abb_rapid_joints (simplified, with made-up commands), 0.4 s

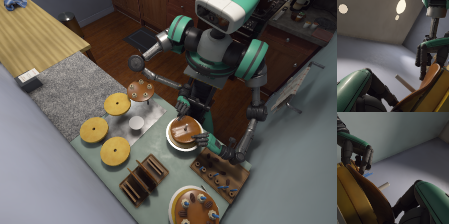R joints 77 32 -120 129 -53 -95 82, 421 7 138, 95 2 -31, 27 46 85, 0, tips 17 35 125, 17 51 125, 6 45 63, -10 43 56, -22 42 51. L joints 25 33 -12 86 133 -77 -100, 482 127 139, 23 -87 -44, 20 48 -85, 0, tips 17 -34 125, 18 -51 126, 7 -45 63, -10 -43 55, -22 -42 51. Torso joints 276. Base. Camera 790 142 887, -44 -24 -87, -50 87 1
T_ROB_R: MoveAbsJ [77.3,32.3,-120.5,128.7,-53.4,-94.6,81.7], v10, fine, tool0;
T_ROB_R: g_MoveTo 0.0;
T_ROB_R: Set_thumb [16.8,34.8,124.8];
T_ROB_R: Set_index [16.6,51.2,125.4];
T_ROB_R: Set_middle [6.3,45.0,62.5];
T_ROB_R: Set_ring [-10.3,43.0,56.0];
T_ROB_R: Set_little [-22.2,42.2,50.6];
T_ROB_L: MoveAbsJ [24.8,33.4,-12.3,85.7,133.5,-77.5,-99.5], v10, fine, tool0;
T_ROB_L: g_MoveTo 0.0;
T_ROB_L: Set_thumb [16.8,-34.2,124.7];
T_ROB_L: Set_index [17.6,-50.8,125.5];
T_ROB_L: Set_middle [6.6,-44.7,63.1];
T_ROB_L: Set_ring [-9.8,-42.8,55.5];
T_ROB_L: Set_little [-21.8,-42.2,50.6];
Set_torso [275.6];
Set_base [0.0,0.0,0.0];

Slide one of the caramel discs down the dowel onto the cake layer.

T_ROB_R: MoveAbsJ [76.8,32.2,-120.7,128.1,-53.8,-94.5,82.0], v20, fine, tool0;
T_ROB_R: g_MoveTo 0.7;
T_ROB_R: Set_thumb [16.8,32.1,124.9];
T_ROB_R: Set_index [16.1,54.0,126.3];
T_ROB_R: Set_middle [6.3,44.8,63.0];
T_ROB_R: Set_ring [-10.4,43.2,55.9];
T_ROB_R: Set_little [-21.9,42.2,50.6];
T_ROB_L: MoveAbsJ [24.9,33.3,-12.5,85.0,133.2,-77.9,-100.0], v20, fine, tool0;
T_ROB_L: g_MoveTo 1.9;
T_ROB_L: Set_thumb [16.6,-31.6,124.7];
T_ROB_L: Set_index [17.1,-53.8,125.9];
T_ROB_L: Set_middle [6.6,-44.7,63.0];
T_ROB_L: Set_ring [-10.0,-42.6,55.6];
T_ROB_L: Set_little [-21.3,-41.7,50.9];
Set_base [0.1,0.0,0.0];
